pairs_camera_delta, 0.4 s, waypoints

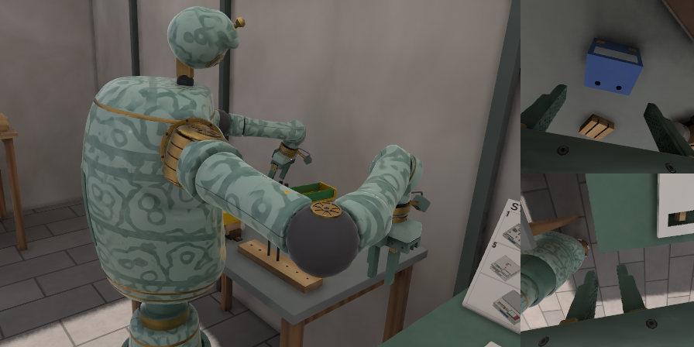R 231 193 852, -4 95 31, 69 25 -68, 26. L 59 22 1717, -33 83 46, -52 25 -82, 98. Base. Camera 658, 4 -95 -31

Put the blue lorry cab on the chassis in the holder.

R: position x=+0 y=+0 z=+0 | L: position x=-2 y=+57 z=+18 | base forward=+0 left=+0 turn_left=+0.0
